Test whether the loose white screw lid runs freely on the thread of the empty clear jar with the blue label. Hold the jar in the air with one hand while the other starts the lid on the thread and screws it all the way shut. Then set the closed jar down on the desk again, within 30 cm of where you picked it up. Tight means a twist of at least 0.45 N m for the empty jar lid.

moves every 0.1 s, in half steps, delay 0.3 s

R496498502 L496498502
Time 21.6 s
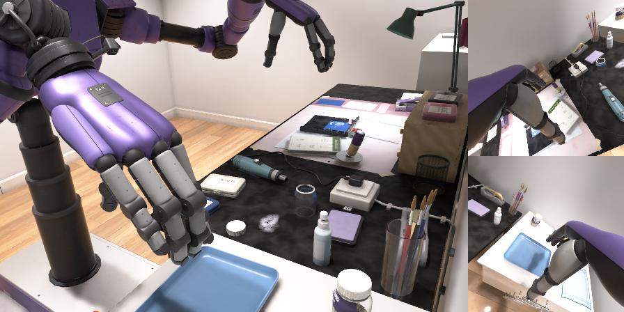C525 R463579376500600500584500445168t526482716i537682718m507683719r478684713l451681680e332568372 L549560566500600501416500555168t526519716i537317718m507317719r478316713l451319680e484554680

hold
Li502500500m501500500r500518502l500504502
Li503500500m502500500r501572489l503539511
Li504500500m503500500r503602448l510593492
Lm503500500r504585407l513604443
Lr503537421l509565421
Lr501506460l502516440
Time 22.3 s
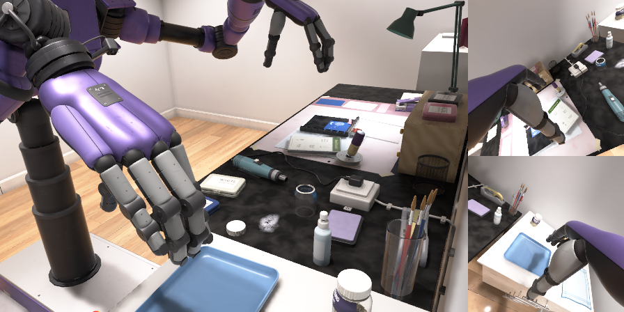C525 R463579376500600500584500445168t526482716i537682718m507683719r478684713l451681680e332568372 L549560566500600501416500555168t526519716i539318718m508317719r478369709l453347690e484554680

Ll500499478
Lr501500497l500497492
Ll501499495
Ri501500500m501500500r500482502l500496502 Ll501500497
Ri503500500m502500500r501428488l503461511 Ll501500498
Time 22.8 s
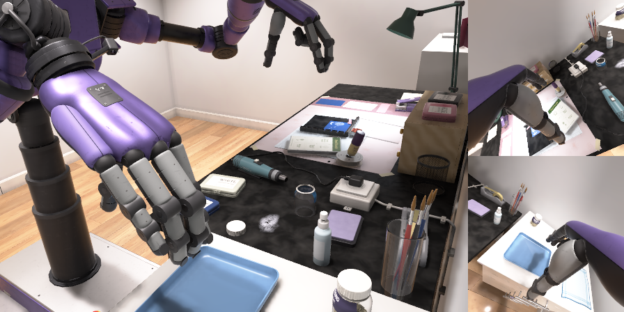C525 R463579376500600500584500445168t526482716i537682718m507683719r478684713l451681680e332568372 L549560566500600501416500555168t526519716i541318718m511317719r482430618l462433609e484554680

Ri504500500m503500500r503398448l510407492
Rm503500500r504415408l513396443
Rr503463421l509436421
Rr501494460l502484440
Rl500501478
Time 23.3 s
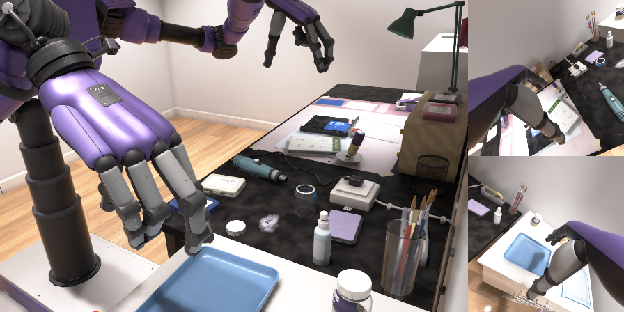C525 R463579376500600500584500445168t526481716i540682718m510683719r479588678l457605684e332568372 L549560566500600501416500555168t526519716i541318718m511317719r483430616l463432605e484554680

Rt500501500i501498501m500499500r501500497l501502490 Lt500499500i500502501m500501500
R506496510500494500500t500509502i501488501m500491500l501501495 L493506488497496499500t500491502i500512501m500509500
R516494524500484500500t500514502i500486501m500488500 L484518468493490499500t500486502i500515501m500512500
R530492540500474500500t500514501i500489500m500488500 L474536442488482496500t500486501m500512500
R538490549499466498500t500508500i500490499m500488500 L465548421485476495500i501510499m500512500
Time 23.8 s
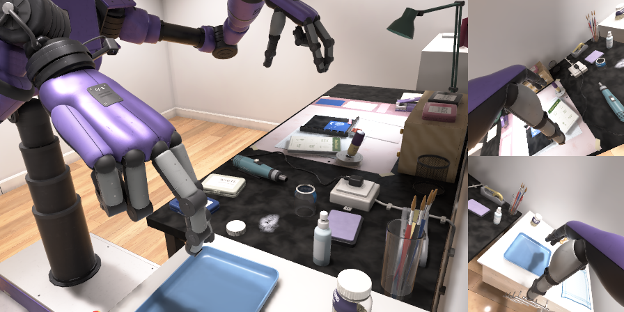C525 R463579376500600500584500446168t526481716i541681719m511682719r483570617l463568606e332568372 L549560566500600500416500554168t526519716i541319719m511318719r483430616l463432605e484554680

R540490555499462498500i500489500m500488500 L460554408483474496500i500511500m500512500
R539490553501462497500i500489500m500488500 L458556405481474495500i500512500m500512500
R538492549502462495500t500503498i500488500m500488500 L461556406481472495500t500497498i500513500m500512500
R535494548502462495500t500510500i500489500m500488500 L461558406479470496500t500490500i500512500m500512500
R532496545502462495500t500512500i500488500m500488500 L460558404479470496500t500488500i500512500m500512500
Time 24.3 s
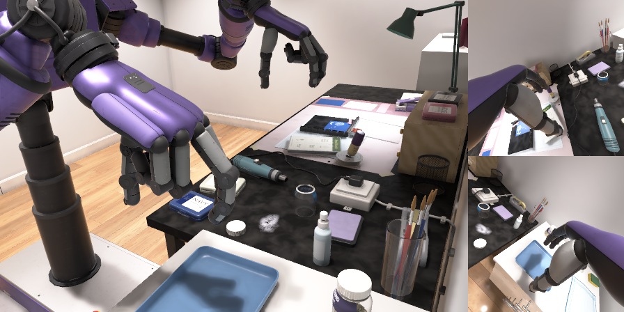C525 R473578388498600499596502473136t526498719i541659719m511661719r483570616l463568605e339566375 L541571546505599487407509535135t526501719i541342719m511339719r483430616l463432605e484564672

R531496543502462495500t500511500i500488500m500488500 L463560405479468496500t500488500i500505500m500512500
R528500540502462495500t500510500i500488500m500488500 L463562407476466495500t500489500i500505500m500505500
R525502535502462495500t500511500i500495500m500489500 L465564404474464494500t500489500i500503500m500505500e467578395
R525504533502462495500t500511500i500496500m500495500 L467566405474462494500t500489500
R523504529502462495500t500511500m500497500 L472564408474460494500t500498500i500502500m500504500r500500499l500500499
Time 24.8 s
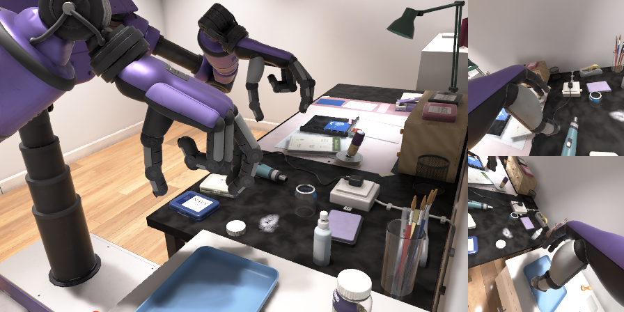C525 R482577399498600499600502507107t526510718i541641720m511644719r483570616l463568605e347563379 L534585522515595471402517505107t526490718i541358719m511356719r483430616l463432605e480585650

R520506528500464496500t500511500 L475562413474460494500t500490500i500507500m500507499r500499496l500499496
R517508525501464497500t500502500i500497500m500497500r500500499l500500499 L478560420474460494500t500498500i500501500m500501500r499500500l501500500e441558390
R514508524501462497500t501509499i500493499m500494499r500501496l501501496 L483556427472458494500t500489499i500504499m500503499r500499498l501500498e440548397
R513510521501462497500t500502500i500499500m500499500r500501500l501500500 L490552435471458493500t500502500i500496500m500496501r500500502l500501502e438540398
R510514518501464497500t500511499i500497500m500498499r500501498l501500498 L492550440471458493500e437534401
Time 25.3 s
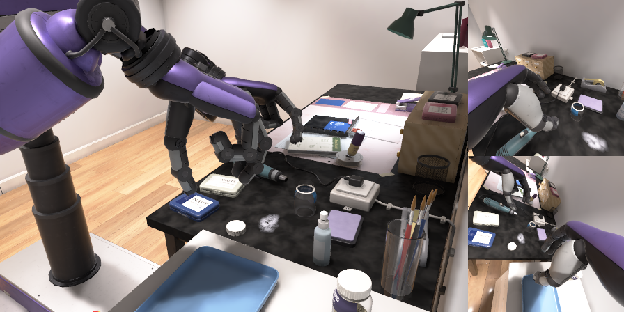C525 R489579408499600499588501547079t526528718i541634720m511633719r483570616l463568605e355560384 L527603494536582456410517459084t526474718i541365719m511365719r483429613l463431602e468606622

R508516514501464497500t499499500i500504500m500504500r500500502l500500502 L497546447471458493500
R506512510499466498500i500503500l500500501 L502540458474462496500m500499500
R503510507500472500500 L505532470479470496500
R501510508500484500500 L509524479486480497500
R500514506498494501500 L513520484
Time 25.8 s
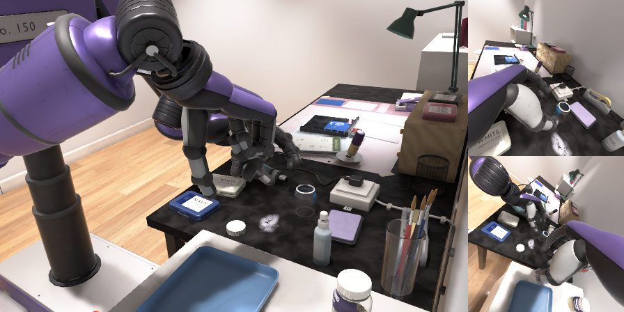C525 R493584413500600500564499577071t526534717i541631719m511632719r483571614l463569603e365555390 L527615478560566455436505424087t526475718i541361719m511361720r483430615l462432604e451617596

R500514504 L512514488
hold
hold
hold
hold
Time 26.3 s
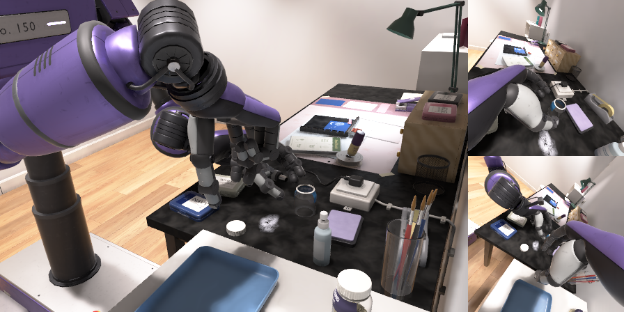C525 R494588414500600500554500584075t526532717i541633719m511633719r483571615l463568604e369553394 L530621472567561457446500416088t526475718i541361719m511361720r483430615l462432604e443618584

hold
R496498502
L499496503
hold
R497496503
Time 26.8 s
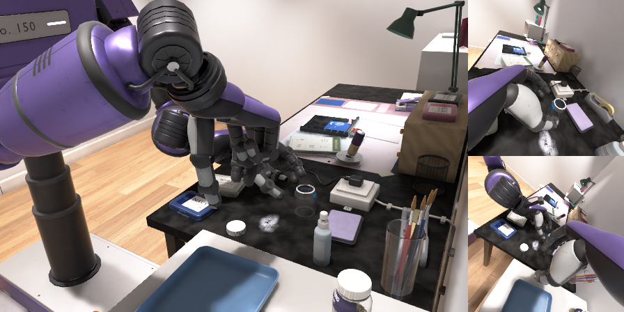C525 R494588414500600500555500584075t526532717i541633719m511633719r483571615l463568604e369553393 L530621473566562457445500416088t526475718i541361719m511361720r483430615l462432604e444618585

hold
hold
L506504493t500494500i500505500m500505500e508490488
R498498501 L514514486i500510500
L524526479i500505500m500505500
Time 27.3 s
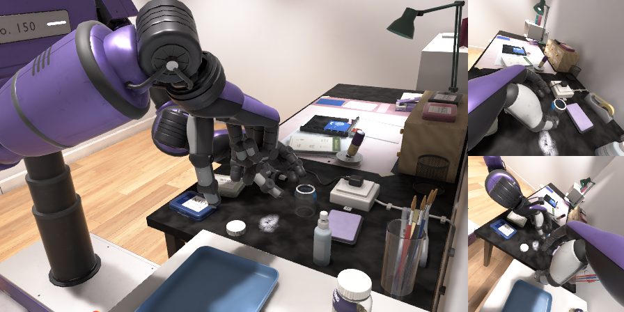C525 R494587414500600500555500584075t526532717i541633719m511633719r483571615l463568604e369554393 L531621473566562457445500416088t526475718i541361719m511361720r483430615l462432604e444618585

L527530476t500496500i500505500m500505500
L526526478t500496500i500503500m500505500
L521520483t500496500
L514514488499502498500
L510508492t500493499i500504499m500504499r500499497l501499497e508488488
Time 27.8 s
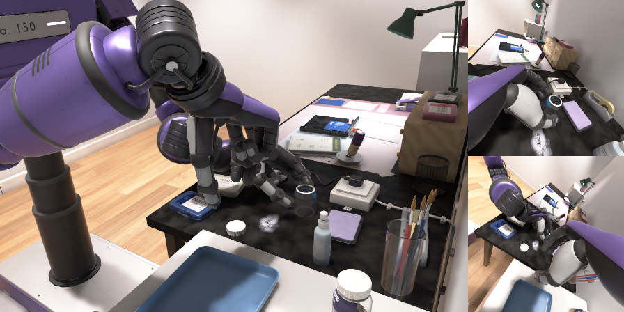C525 R494587414500600500555500584075t526532717i541633719m511633719r483571615l463568604e369554393 L537627468566562458446500416073t527468718i541370720m511369719r483430615l462432604e444617582

L504502498500500500500t499499500i501500500m500501500r500500501l501500500
Li500499500r500500501
L496498502
Lt500501500
hold
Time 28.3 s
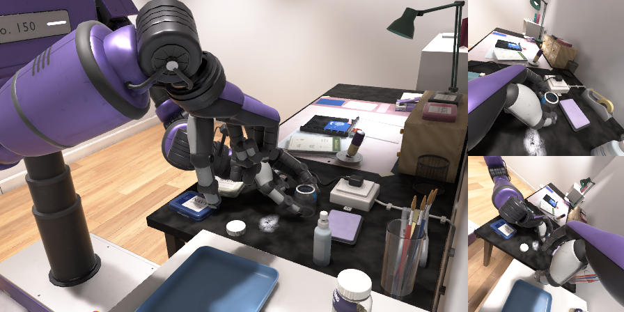C525 R494587414500600500555500584075t526532717i541633719m511633719r483571615l463568604e369553393 L540630465567561458446500416064t526463718i542373719m511373719r483430615l463432603e445615580

hold
hold
L496496502
hold
L498496501
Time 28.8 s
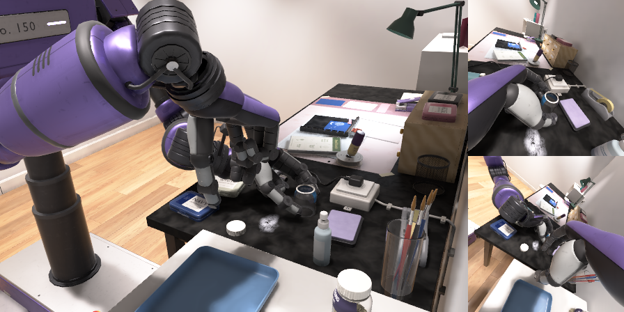C525 R494587414500600500555500584075t526532717i541633719m511633719r483571615l463568604e369553393 L540630465566562457446500416066t526464718i541372719m511372719r483430615l463432604e445615580

hold
hold
Lt500495500i500504500m500505500
hold
Lt500495500i500504500m500505500
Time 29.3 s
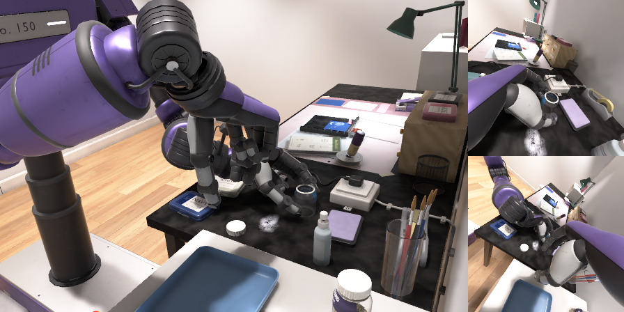C525 R494587414500600500555500584075t526532717i541633719m511633719r483571615l463568604e369553393 L540630465566562457446500416066t526464718i541372719m511372719r483430615l463432604e445615580

Lt500496500i500504500m500505500
Lt500496500i500504500m500505500
Lt500496500i500504500m500501500
Lt500501500i500504500
Lt500495499i500502500m500504499
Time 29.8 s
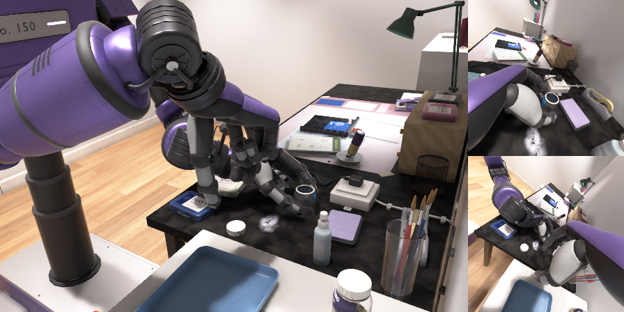C525 R494587414500600500555500584075t526532717i541633719m511633719r483571615l463568604e369553393 L540630465566562457446500416054t526459718i541378719m511379720r483430615l463432604e445615580

Lt501484496i499506498m500509497r500499496l500499497
Lt502474494i499510497m500512496r500500495l501499495
R499504513 L497484503t502472493i499512497m500513496r500500495
R499516533 L493458505500502500500r499500495l501499496
R498530553 L483438516500512500500r499499495l501499496
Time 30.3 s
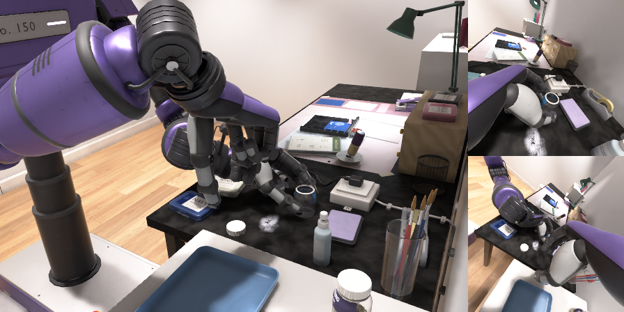C525 R494587414500600500555500584075t526532717i541633719m511633719r483571615l463568604e369553393 L540630465566562457446500416051t527457717i541380719m511381719r483429613l463431602e445615580

R498540564 L467430531500528500500r500499495l501499496e530506566
R501546569 L455432543500538500500r500499495l500499496e533512601
R504554576 L442440552499542498500r500499495l500499496e526516615
R502562577 L425452559499540498500e516516621
R498568574 L415464566497536499500m499514495r499499496l500499496e506514619
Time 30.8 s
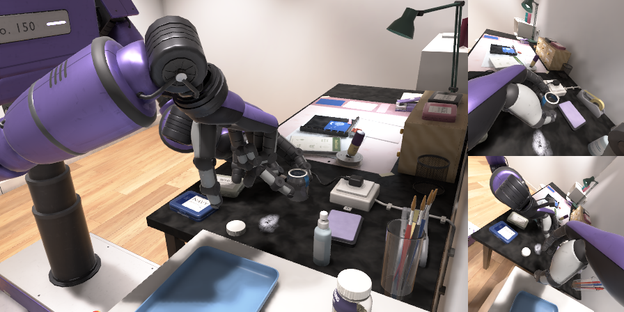C525 R494595425500600499555501584076t526531717i541633719m511633719r483571615l463568604e368559396 L534617469560562449435500424049t527456717i542380719m511381719r483429605l463430595e448616587

R499568565 L415472566498530501500e500510610
R498566548503498497500 L425484555500524500500r499498497l500498498e497506588
R500558530 L440492542500518500500e496504564
R499544513 L456496529m500513496r500497499e494504537
R496530506 L469496519e495502513
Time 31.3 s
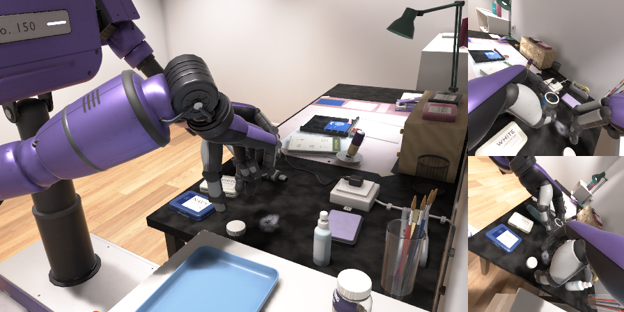C525 R495611443499600499555502584076t526531717i541633719m511633719r483571615l463568604e368571403 L514607483541561432415500448049t527456717i542380719m511381719r483428599l462428590e451620620

R496512502 L482498510
hold
hold
hold
hold
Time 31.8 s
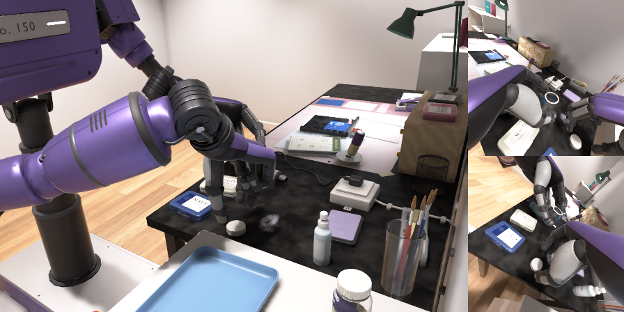C525 R495622447500600500554500584076t526531717i541633719m511633719r483571615l463568604e367577405 L503605490536561429411500455049t527456717i542380719m511381719r483425598l461426589e449621631

R498498501t500501500i500499500
R498508501t500505500i500495500m500492500
R498518501m500491500
R496532502t500504500i500495500m500496500
R497536499500502500500t500503500i500495500m500497500
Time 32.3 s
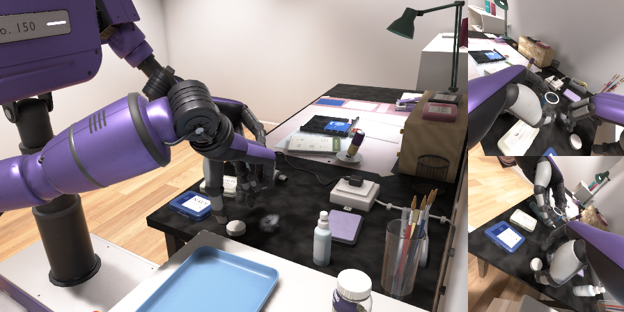C525 R495622447500600500554500584075t526532717i541632719m511633719r483571615l463568604e366578405 L503606490536561429411500455049t527456717i542380719m511381719r483425598l461426589e450621631

R497534499t500503500
R497526499t500503500
R496518502i500499500
R498512501t501508499i500496499m500497499r499500496l500501497
R498504501t500501500i500499500m501500500r499500500l501500500
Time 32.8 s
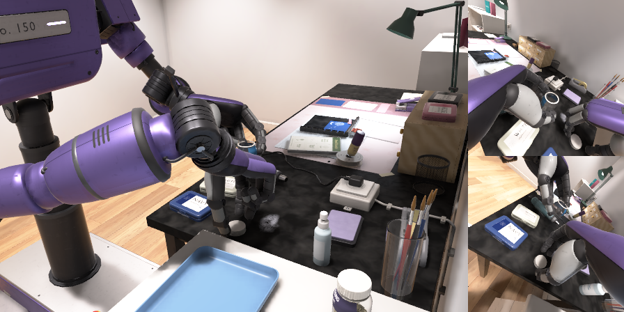C525 R495631447500600500555500584060t526538717i541624719m511624719r483571615l463568604e365581406 L503606490536561429411500455049t527456717i542380719m511381719r483425598l461426589e450621631

Rt500505499i500497500m500498500r500500498l501500498
Rt499497501i500502501m500501501r500500503l501499502
Rm500501501r500500502
hold
Rt500499500
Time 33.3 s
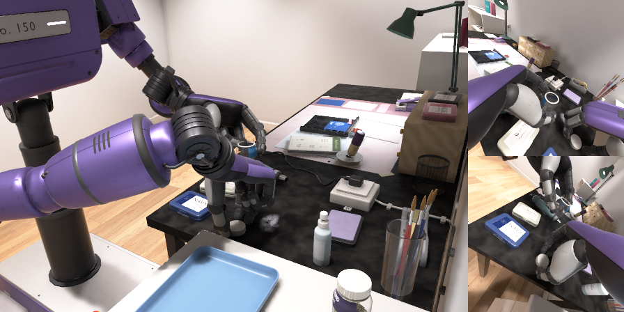C525 R495634447500600500555500584052t527543717i541621719m511622719r483570613l463569603e364583407 L503606490536561429411500455049t527456717i542380719m511381719r483425598l461426589e450621631

hold
R498496501
hold
hold
hold
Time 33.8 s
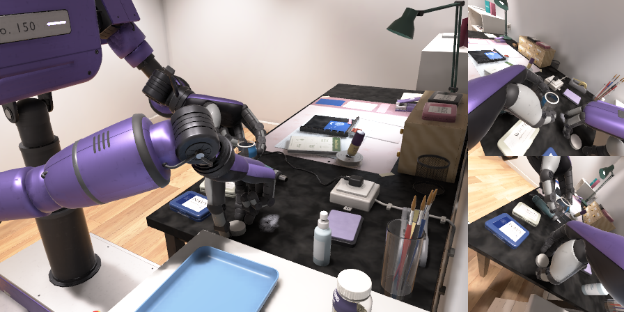C525 R495634447500600500555500584057t526540718i541623720m511623719r483570616l463568605e364583407 L503606490536561429411500455049t527456717i542380719m511381719r483425598l461426589e450621631

R498500501
R498502501
hold
hold
Rt500505500i500494500m500495500
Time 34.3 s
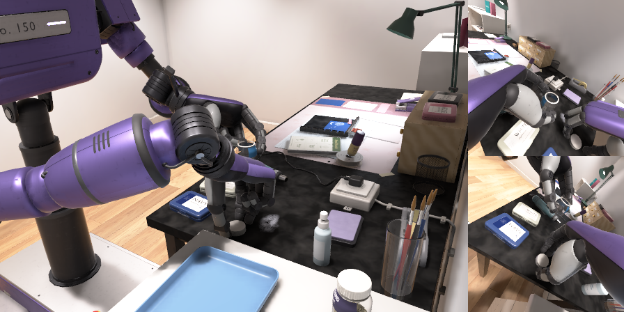C525 R495634447500600500555500584057t526540718i541623720m511623719r483570616l463568605e364582407 L503606490536561429411500455049t527456717i542380719m511381719r483425598l461426589e450621631

R498500501500500500500
Rt500505500i500494500m500495500
Rt500504500i500494500m500495500
Rt500504500i500494500m500495500
Rt500505500i500494500m500495500
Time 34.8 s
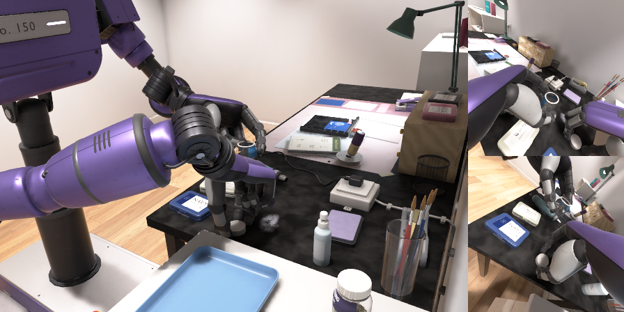C525 R495634447500600500555500584049t526544718i541618720m511619719r483570616l463568605e364582407 L503606490536561429411500455049t527456717i542380719m511381719r483425598l461426589e450621631

Rt500500499i500499500m500494500
Rt500506499i499496499m500498499r500500499l500500499
Rt501517496i499491497m500494497r500501496l500501496
Rt502527493i498487496m499491495r500500495l501501495
R496486502t503529492i498486496m499488495r500500495l502501495 L497498497
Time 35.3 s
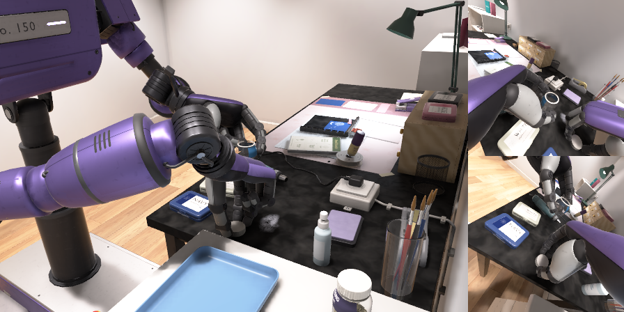C525 R495634447500600500555500584043t526544718i542613720m511613720r483570616l463568605e364582407 L503606490536561429411500455049t527456717i542380719m511381719r483425598l461426589e450621631

R497460503t503528493r500500495l501501496e520474500 L492500490
R499428503i498486496r500501495l501501496 L484502483
R499402503r500501495l500501496 L479504476
R496390506r500501495l500501496 L477506471
R495386509r499501495l500501496 L479504470e497502462
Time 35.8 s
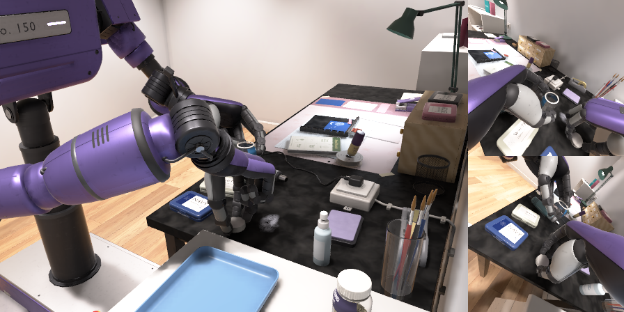C525 R495629447500600500555500584039t526548717i542612720m510613719r483571608l463570598e365581406 L503606489535561429411500455049t527456717i542380719m511381719r483425598l461426589e449622630

R496388510r499501495l500501496 L479504470e500500463
R495388515 L479504470
R493388520r500502497l500502497 L477506471
R490388524 L477504471500502500500
R488392533 L478506472
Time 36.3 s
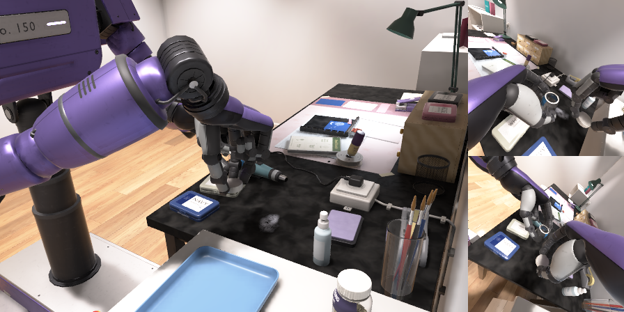C525 R494600448501600500555499584039t526548717i542612719m511613719r483572600l462572591e369570402 L497608481536561430411500454049t527456717i542380719m511381719r483425598l461426589e447623622

R482402546r499503499e529432501 L477506471e497498467
R479446554e514450492 L480504472
R478516552e500502500 L479504470
R482572540 L478506474
R490586522 L484504476
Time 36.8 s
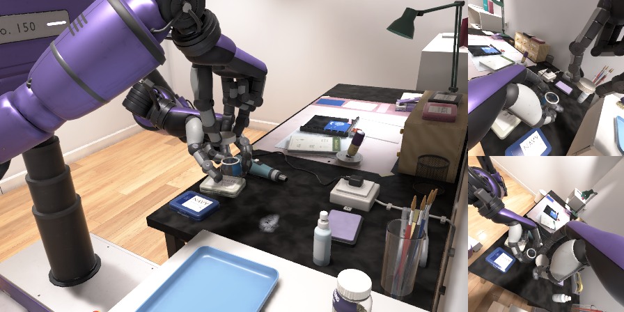C525 R491573457500600499555500584039t526548717i542612719m511613719r482575598l461574589e375556402 L492610472536561430411500455049t527456717i542380719m511381719r483425598l461426589e444625613

R495564509 L486502482
R495542504 L489500489
R496526502 L491498495
hold
hold
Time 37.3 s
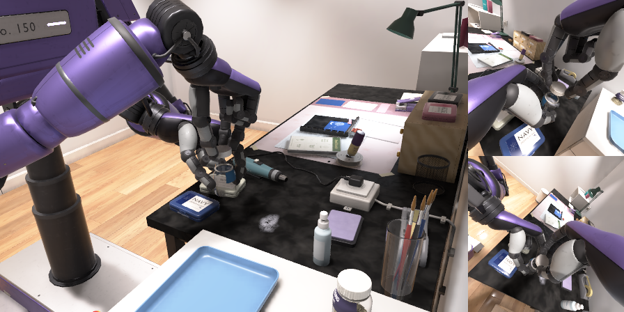C525 R488588464500600500555500584039t526548717i542612719m511613719r482575598l461574589e372562401 L488611466536562430411500455049t527456717i542380719m511381719r483425598l461426589e442626606

R497496503
hold
hold
hold
R498502501499500503500
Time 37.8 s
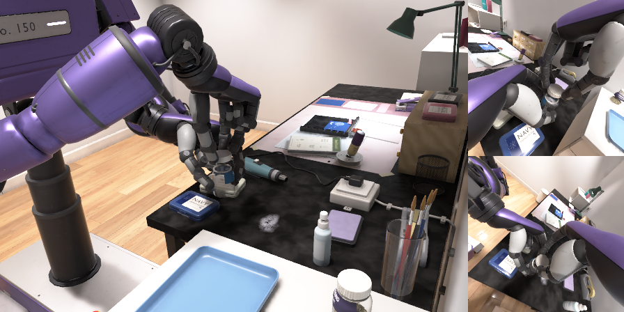C525 R488590464500600500555500584039t526548717i542612719m511613719r482575598l461574589e371565401 L487611466535561430411500455049t527456717i542380719m511381719r483425598l461426589e441626606

R498506501498500505500
R499508503
R499508503
R498508501
R498510501
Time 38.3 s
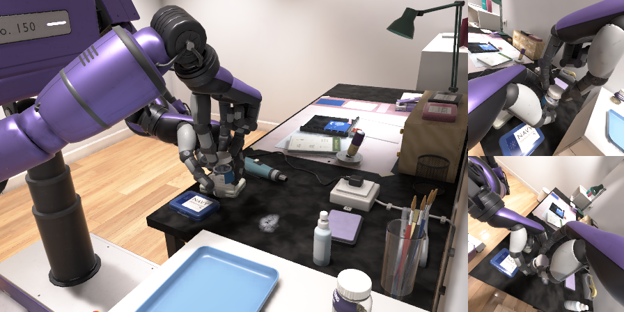C525 R488591464498600499555502584039t526548717i542612719m511613719r482575598l461574589e371564402 L487611466535561429411500455049t527456717i542380719m511381719r483425598l461426589e441626606

R498510501
R496510502
R496508502
R498508501
R498510501
